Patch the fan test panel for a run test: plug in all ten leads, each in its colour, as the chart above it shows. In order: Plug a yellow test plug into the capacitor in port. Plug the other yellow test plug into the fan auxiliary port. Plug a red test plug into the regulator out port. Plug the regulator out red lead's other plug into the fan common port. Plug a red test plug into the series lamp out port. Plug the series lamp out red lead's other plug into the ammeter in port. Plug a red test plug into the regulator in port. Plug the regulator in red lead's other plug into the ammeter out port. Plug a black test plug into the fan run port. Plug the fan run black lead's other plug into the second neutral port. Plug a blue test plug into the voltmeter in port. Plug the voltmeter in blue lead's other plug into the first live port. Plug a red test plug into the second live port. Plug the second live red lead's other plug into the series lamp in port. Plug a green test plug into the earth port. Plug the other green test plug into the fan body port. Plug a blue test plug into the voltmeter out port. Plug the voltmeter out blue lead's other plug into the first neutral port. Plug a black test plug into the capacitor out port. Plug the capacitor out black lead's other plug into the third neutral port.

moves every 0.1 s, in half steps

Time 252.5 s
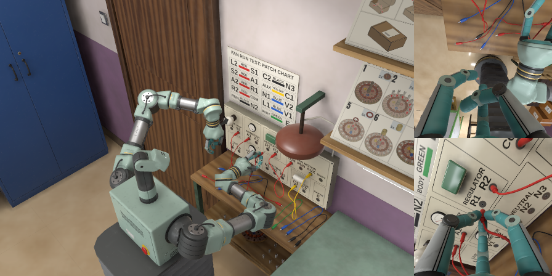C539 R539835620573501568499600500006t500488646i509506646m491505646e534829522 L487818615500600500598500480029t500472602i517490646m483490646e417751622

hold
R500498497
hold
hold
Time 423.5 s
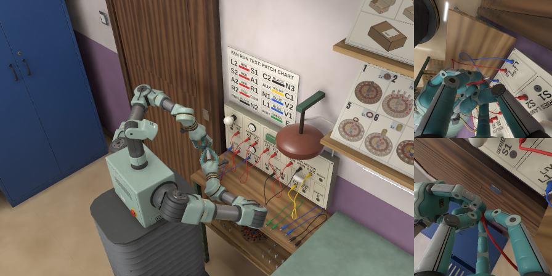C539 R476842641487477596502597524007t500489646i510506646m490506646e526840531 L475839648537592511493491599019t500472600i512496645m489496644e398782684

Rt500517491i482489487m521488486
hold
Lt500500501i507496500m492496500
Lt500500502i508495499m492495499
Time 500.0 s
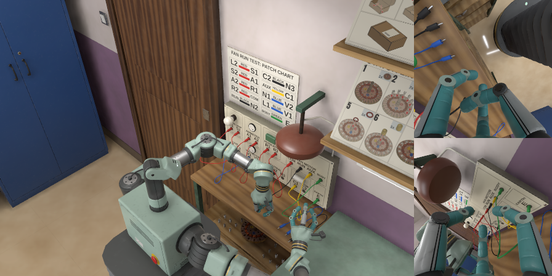C539 R579834530522472593505596527039t500472647i524514647m476513647e557812415 L537863552495600493427492432029t500472602i517491646m483490647e479790589

R479516403476438496500 L613580502514526486500
R483514420474448500500 L619570508513526484500
R488510448477464501500 L607552513511522485500
R493506472486480502500 L584534511511518488500
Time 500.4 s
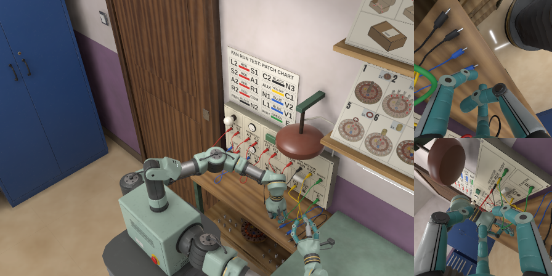C539 R576836517494482598500598518039t500472647i524514647m476513647e553806407 L554875553501600500419501442029t500472602i517491646m483490647e488799574

R495502488 L550516508508512491500
L525506505
hold
hold
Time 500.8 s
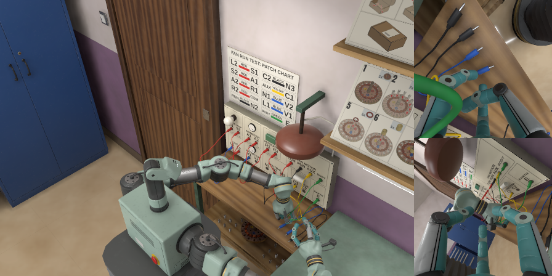C539 R575837515491485599499599514039t500472647i524514647m476513647e553805406 L561878554505600503416506446029t500472602i517491646m483490647e490803566

L497496500
L496496498
hold
hold
L494496499
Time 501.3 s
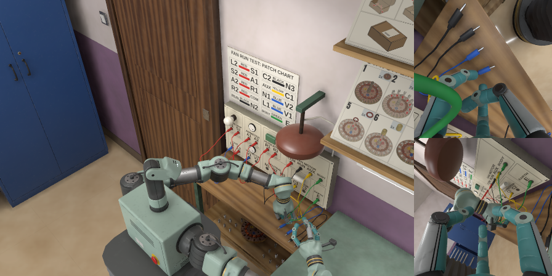C539 R576837515491485599499599514039t500472647i524514647m476513647e553805406 L562878554505600503416506446029t500472602i517491646m483490647e491803565

hold
L494496499
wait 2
L490502498
L485512494498502501500
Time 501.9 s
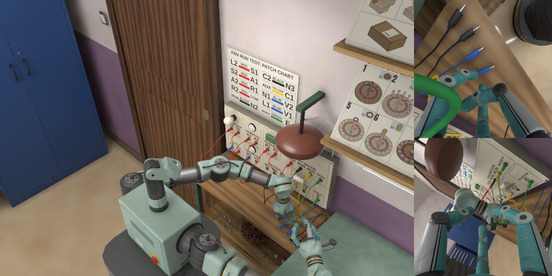C539 R576837515491485599499599514039t500472647i524514647m476513647e553805406 L562878554505600503416506446029t500472602i517491646m483490647e490803566

L478526492
L474538490498504501500
L474542490
L478540492
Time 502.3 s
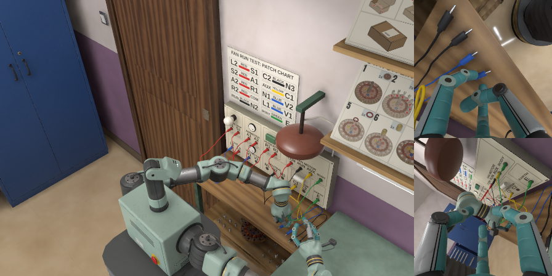C539 R576837515491485599499599514039t500472647i524514647m476513647e553805406 L559883553504600503415505447028t500472602i517491646m483490647e490805568

L483532496
L489522496
hold
hold
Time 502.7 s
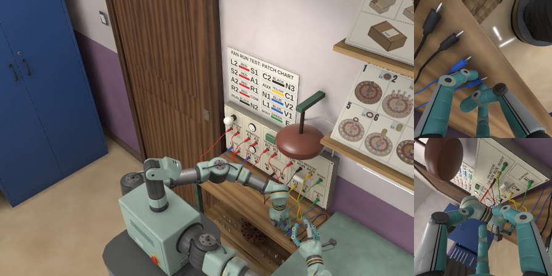C539 R576837515491485599499599514039t500472647i524514647m476513647e553805406 L557887552504600503415505448028t500472602i517491646m484490647e489807568

Li499500500
hold
hold
Li498499501m499501500
Li491504500m508505500
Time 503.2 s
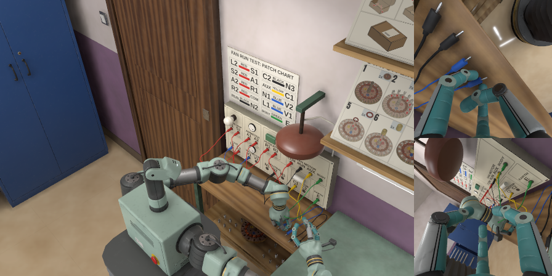C539 R576837515491485599499599514039t500472647i524514647m476513647e553805406 L557887552505600503415505448028t500472602i516491646m483490647e489807568

Li486508493m515509493
Li488507494m513507494
Li494503496m507503496
Li494500498m507499498
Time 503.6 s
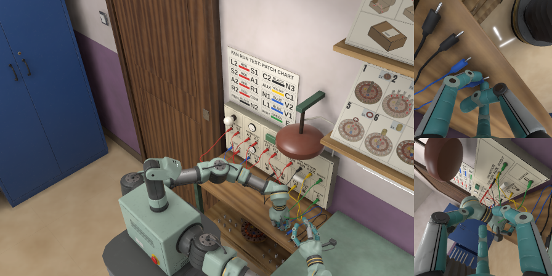C539 R576837515491486599499599514039t500472647i524514647m476513647e553805406 L557887552504600502415505448019t500472602i512496645m489497645e489808568

Lm506498498
Lt500500499
Lt500500498m506499498
Li494501498
Li495501498
hold
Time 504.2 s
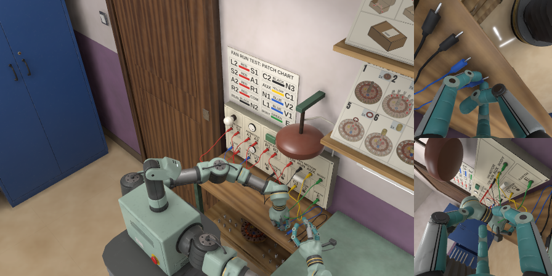C539 R576837515491485599499599514039t500472647i524514647m476513647e553805406 L557887552504600502415505448019t500472600i512495645m488496645e489808568

hold
L496492501
L494482502
L486462509
L474444516500496500500t500500502
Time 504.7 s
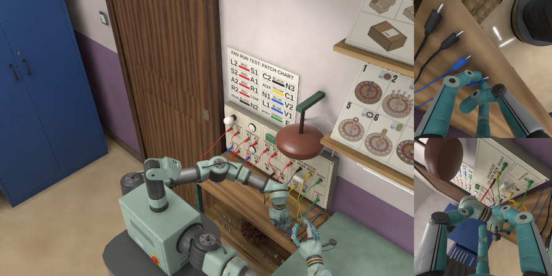C539 R576837515491485599499599514039t500472647i524514647m476513647e553805406 L557885552504600502415505448020t500472600i512495645m489495645e489806569

L457438530500486500500t500501500e479460562
L442440540500470503500t500500499
L441448541499448506500
L443456537501430507500
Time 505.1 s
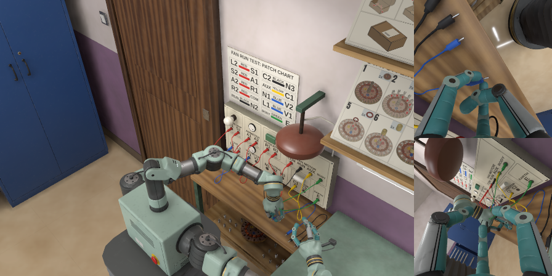C539 R575837515491485599499599514039t500472647i524514647m476513647e553805406 L549877558503600503424504435019t500472600i512495645m489495645e484800580

L450460531500416510500t500500501
L455464527500408510500
L457464523500404510500
L456464526500402510500
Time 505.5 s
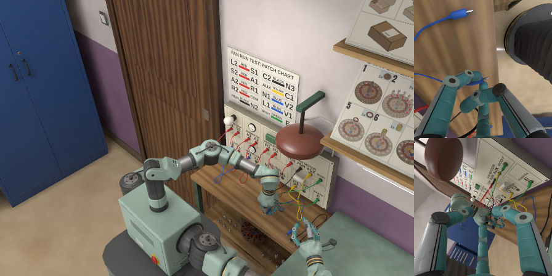C539 R576837515491485599499599514039t500472647i524514647m476513647e553805406 L543871562496600503461501408019t500472601i512496645m489495645e481796585

L456464529500400510500
L456466531498400510500
L456468534496400508500
R496496501 L455470540494402508500e463504549
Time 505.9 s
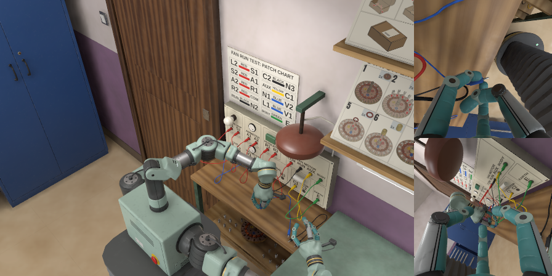C539 R576837515491485599499599514039t500472647i524514647m476513647e553805406 L537867566491600499511500401019t500472601i512496645m489495645e478794590

R491496508500502500500e505500506 L453472544494402508500e458508556
R481496518 L452472545492402506500e450512559
R464496538503506500500 L451472548492400506500
R445496559504508502500 L451474548492400506500
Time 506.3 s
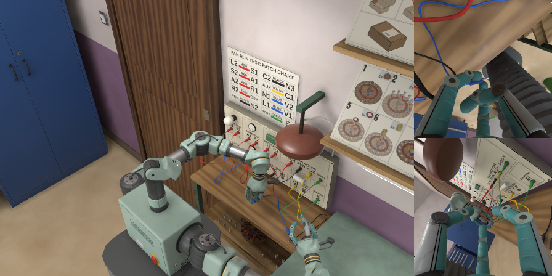C539 R573837518492485599499599515039t500472647i524514647m476513647e553805406 L530863573490599490558497419020t500472601i512496645m489495645e470794600

R427498578505510503500 L451474548492400506500
R418496592507512502500 L453474547491402505500
R413498598506510501500 L457470549491402502500
R410498601504510502500 L460468549492402499500
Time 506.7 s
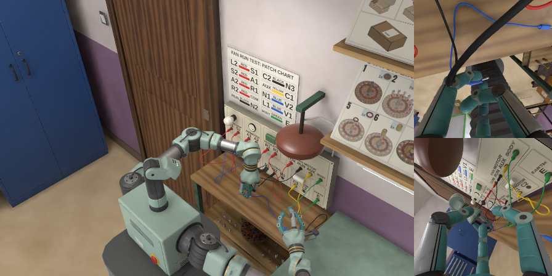C539 R562836531498481598498598519039t500472647i524514647m476513647e556809413 L524859580495598482590496457019t500472601i512496645m489495645e460796609

R410498601504510502500 L466466549492402496500
R408496602e530556592 L467464548492400494500
R408498602503506500500e529556601 L470464548491400492500
R408496602e527552610 L470464548492400491500
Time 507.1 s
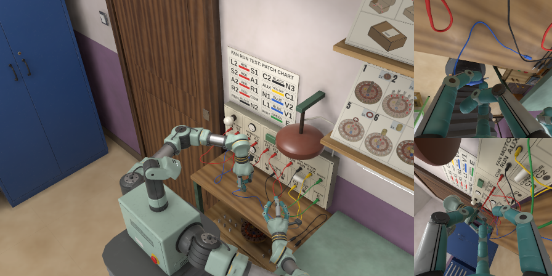C539 R549836547502479598498598521039t500472647i524514647m476513647e561818425 L520854587509597479599493507020t500472601i512496645m489495645e448798617

R410496601e523548616 L473464549492402491500
R410496601499500498500 L473462549492402491500
R410496601496496498500 L471462547492402491500
R410496601496494498500 L471462547492400491500
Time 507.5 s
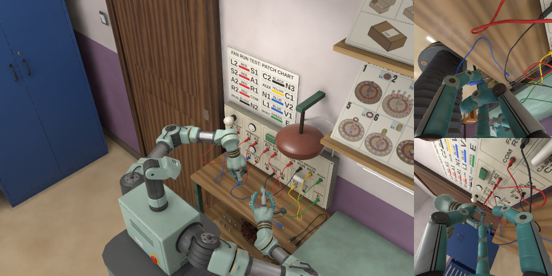C539 R536836562502480598498598520039t500472647i524514647m476513647e563825442 L516849594523596483583490554020t500472601i512496645m489495645e437800622

R411496602493492498500 L471464547494400489500e447516518
R411496602493490498500e500518632 L473462546494400489500
R412496601493490498500e496508633 L473464546494402489500
R414496600493488498500 L475464545492402491500
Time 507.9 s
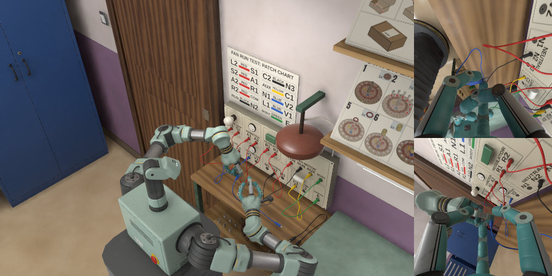C539 R523836577497483598498598517039t500472647i524514647m476513647e564828461 L513844602533594495545488588019t500472601i512496645m489495645e428802625

R420502598493488498500 L476464543492406491500
R433510595493490498500 L478466539494412492500
R451520588 L483472532495428494500
R467528579496496498500 L488478523496446495500
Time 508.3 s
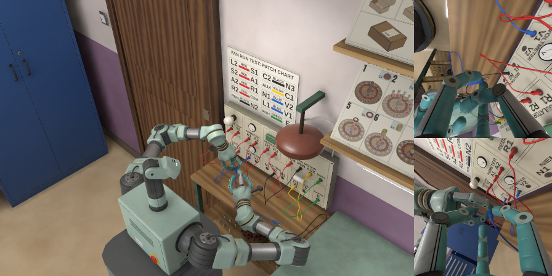C539 R513838591492486599499599514039t500472647i524514647m476513647e561830478 L510840608537593507503491600020t500472601i512496645m489495645e424802626

R481528562
R489524546 L495492504499482498500
hold
R497506513
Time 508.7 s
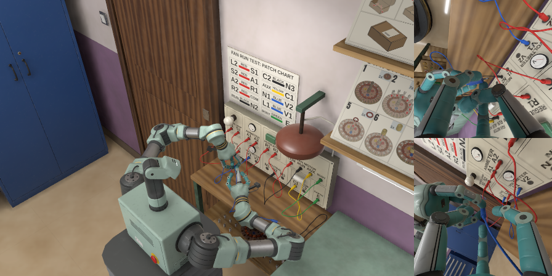C539 R511842599491487599499599513039t500472647i524514647m476513647e557832485 L509839609536593511492492599019t500472601i512496645m489495645e424801626

L499496498
hold
hold
hold
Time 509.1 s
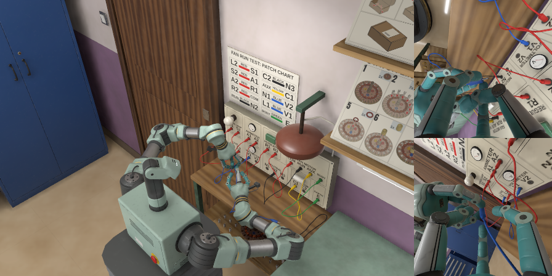C539 R511842599491487599499599513039t500472647i524514647m476513647e557833486 L509839609536593511492492599020t500472601i512496645m489495645e424801626

hold
R500496497 L500498497
R502494496 L502498496
hold
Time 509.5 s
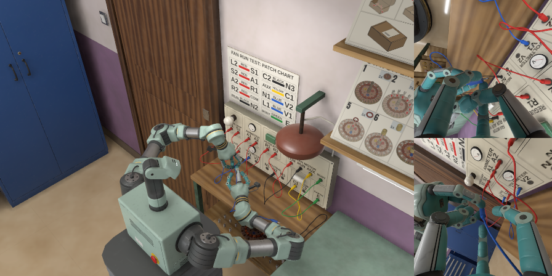C539 R511842599491487599499599513039t500472647i524514647m476513647e557833486 L510839609536593511492492599020t500472601i512496645m489495645e424801626

L502498496
hold
hold
hold
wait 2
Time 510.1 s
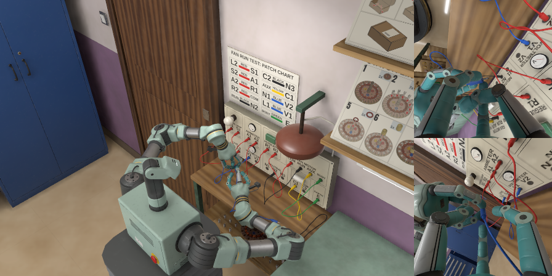C539 R512842599491487599499599513039t500472647i524514647m476513647e557832486 L510839609536593511492492599020t500472601i512496645m489495645e424801626

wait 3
R497498497
hold
Rt500504500i496497500m504498500
R498498501504502499500t500505500i495497500m505498500
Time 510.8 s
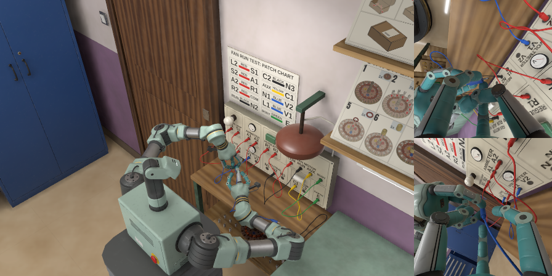C539 R512842599491487599499599513038t500473647i524514647m477513647e557832486 L510839609536593511492492599019t500472601i512496645m489495645e424801626

R497498505509504498500t500505500i495497500m505498500e489514512
R495500512516508494500t500505500i495497500m505497500
R493502519521512493500t500505500i495497500m505497500
R491502518519512492500t500505500i495497500m505497500
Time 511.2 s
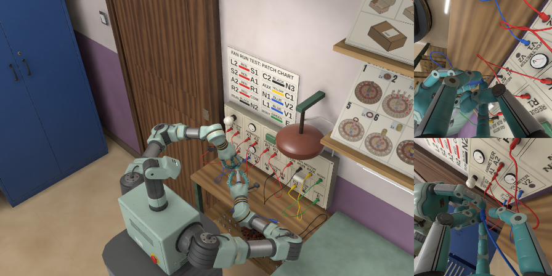C539 R511842600494481598501598519023t500480647i517510647m483510647e555836487 L510839609536593511492492599020t500472601i512496645m489495645e424801626

R493500514516510494500t500505500i495497500m505497500
Rt500505500i495497500m505497500
Rt500505500i494497500m505497500
Rt500505500i494497500m505497500
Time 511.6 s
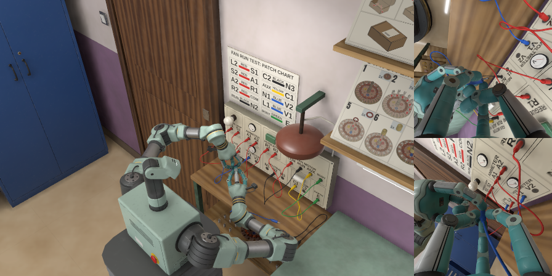C539 R511842602497475597504597525011t500486647i512507647m489507647e552840490 L510839609536593511492492599019t500472601i512496645m489495645e424801626

Rt500501500i498499499m505497499
Rt500508496i488493493m511493493
Rt500517490i478487484m521488484
Rt500518489i477487483m522488483
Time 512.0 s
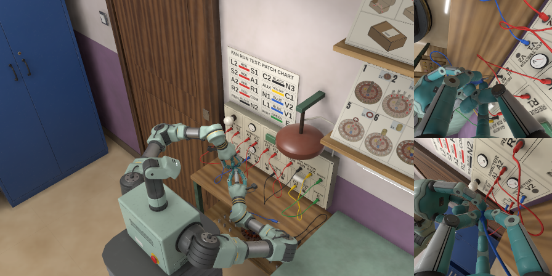C539 R511842602497475597505597526006t500488647i510505647m491505647e552840490 L510839609536593511492492599020t500472601i512496645m489495645e424801626

Rt500516491i479488485m519489486
hold
hold
hold
Lt500499502i508496500m492495499
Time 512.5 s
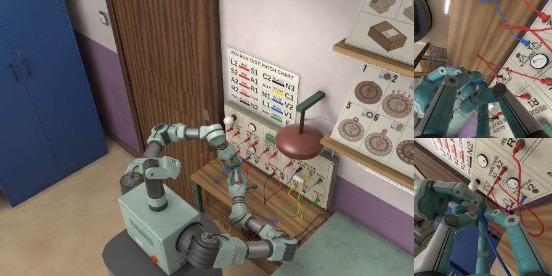C539 R511842602497475597505597526006t500488646i510505647m491506646e552840490 L510839609536593511492492599020t500472601i512496645m489494645e424801626

Li508495499
Li508495499m492496499
Lt500501498i503497500m496498501
Li499499502m500500502
